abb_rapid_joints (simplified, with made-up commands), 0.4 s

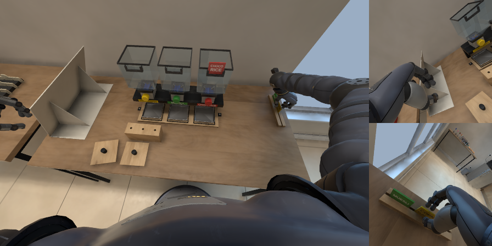R joints 76 52 -116 51 65 -71 120, 520 -633 791, -2 -7 -100, -25 -97 7, 22, tips 15 28 124, 23 66 125, 6 65 125, -10 40 66, -21 39 59. L joints 103 113 -92 133 83 -50 13, 400 411 1082, 25 -4 -97, -95 17 -26, 18, tips 15 -30 124, 23 -63 125, 6 -64 125, -10 -40 66, -21 -39 60. Torso joints 709. Base. Camera 118 -11 1406, 52 -8 -85, -16 -99 0
T_ROB_R: MoveAbsJ [75.6,52.1,-115.9,50.9,64.9,-70.8,120.0], v10, fine, tool0;
T_ROB_R: g_MoveTo 22.2;
T_ROB_R: Set_thumb [15.1,28.2,124.1];
T_ROB_R: Set_index [23.3,65.5,124.9];
T_ROB_R: Set_middle [6.2,65.4,125.2];
T_ROB_R: Set_ring [-9.7,40.2,66.1];
T_ROB_R: Set_little [-21.5,39.3,59.2];
T_ROB_L: MoveAbsJ [102.9,113.4,-91.7,132.9,82.9,-49.9,12.8], v10, fine, tool0;
T_ROB_L: g_MoveTo 18.2;
T_ROB_L: Set_thumb [15.1,-30.2,124.2];
T_ROB_L: Set_index [23.2,-63.1,124.8];
T_ROB_L: Set_middle [5.7,-63.8,124.8];
T_ROB_L: Set_ring [-9.6,-40.2,65.9];
T_ROB_L: Set_little [-21.5,-38.8,59.8];
Set_torso [709.3];
Set_base [0.0,0.0,0.0];

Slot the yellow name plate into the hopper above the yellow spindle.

T_ROB_R: g_MoveTo 11.0;
T_ROB_R: Set_thumb [15.2,34.9,124.2];
T_ROB_R: Set_index [23.3,61.1,124.9];
T_ROB_R: Set_middle [6.2,57.5,125.3];
T_ROB_R: Set_ring [-9.7,40.2,66.3];
T_ROB_R: Set_little [-21.3,39.3,59.3];
T_ROB_L: Set_thumb [15.0,-30.3,124.2];
T_ROB_L: Set_index [23.1,-63.1,124.8];
T_ROB_L: Set_middle [5.9,-64.6,124.7];
T_ROB_L: Set_ring [-9.7,-40.2,65.5];
T_ROB_L: Set_little [-21.0,-39.0,59.1];
